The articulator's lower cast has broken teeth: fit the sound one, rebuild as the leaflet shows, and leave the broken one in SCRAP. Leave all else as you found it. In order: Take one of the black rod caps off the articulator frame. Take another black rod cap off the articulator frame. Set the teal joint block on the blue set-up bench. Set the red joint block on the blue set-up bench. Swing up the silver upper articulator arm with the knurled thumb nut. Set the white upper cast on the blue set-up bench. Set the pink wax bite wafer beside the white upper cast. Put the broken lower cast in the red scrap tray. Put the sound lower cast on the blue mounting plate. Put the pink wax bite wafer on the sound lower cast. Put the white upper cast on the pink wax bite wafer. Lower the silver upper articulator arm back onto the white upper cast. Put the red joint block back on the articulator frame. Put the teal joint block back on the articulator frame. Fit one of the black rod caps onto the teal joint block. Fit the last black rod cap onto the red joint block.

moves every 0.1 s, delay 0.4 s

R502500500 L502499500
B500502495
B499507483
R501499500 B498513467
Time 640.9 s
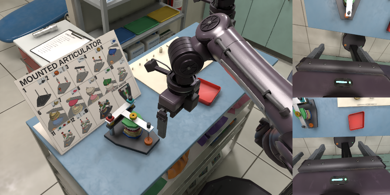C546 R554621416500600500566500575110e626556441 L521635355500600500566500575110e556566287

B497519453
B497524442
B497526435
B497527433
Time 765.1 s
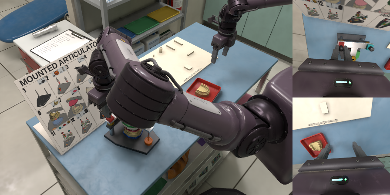C546 R585673477500600500575500566073e653582450 L470666389500600500562500579015e499575321

L502505499
L502506499
L502507499
L502506499
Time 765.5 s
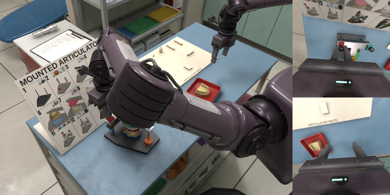C546 R585673477500600500575500566073e653582450 L470667389500600500561500579015e498576321

L502505499
L502506499
L502507499
hold
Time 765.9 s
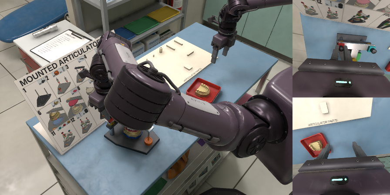C546 R585673477500600500575500566073e653582450 L470670389500600500561500579015e497577322

L502506499
L502503499
L502499499
L502498499
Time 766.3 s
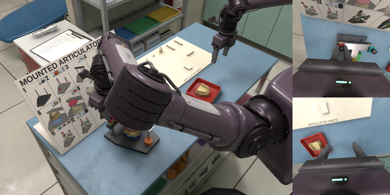C546 R585673477500600500575500566073e653582450 L470670389500600500561500579015e497577322

hold
hold
hold
L502498500500500500525
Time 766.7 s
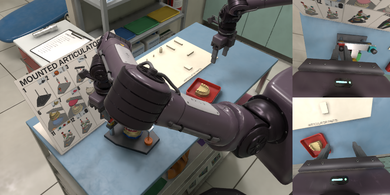C546 R585673477500600500575500566073e653582450 L470670389500600500561500579015e497577322

hold
hold
hold
hold
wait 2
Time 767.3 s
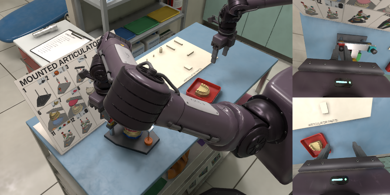C546 R585673477500600500575500566073e653582450 L470670389500600500561500579015e497577322

hold
L501497499
L502488499
L503476499
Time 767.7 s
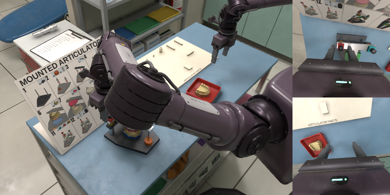C546 R585673477500600500575500566073e653582450 L470669389500600500561500579040e498577322

L508464498
L515458495
L527462492e519483489
L537471489e524481486
